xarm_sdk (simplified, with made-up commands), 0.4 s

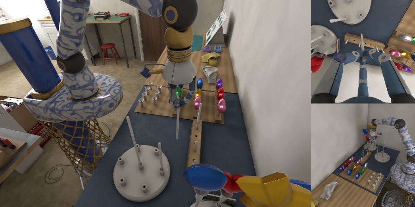R 557 -157 284, 2 1 -100, 25 97 2, 3, tips 0 -9 146, 8 5 148, -8 5 148. Base. Camera 601 -533 600, -23 73 -64, 97 24 -7
arm.set_servo_cartesian([557.0, -156.8, 284.2, 179.0, 0.6, 165.5])
arm.set_gripper_position(16)
arm.move_thumb(0.0, -8.7, 146.0)
arm.move_index(8.5, 4.7, 147.6)
arm.move_middle(-8.4, 4.7, 147.5)
base.move(0.0, 0.0, 0.0)

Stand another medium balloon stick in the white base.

arm.set_servo_cartesian([497.6, -230.8, 316.1, 178.2, 0.6, 165.4])
arm.set_gripper_position(0)
arm.move_thumb(0.0, -2.6, 142.8)
arm.move_index(-5.2, 0.7, 140.3)
arm.move_middle(6.1, -0.1, 139.4)
base.move(0.1, 0.1, 0.0)
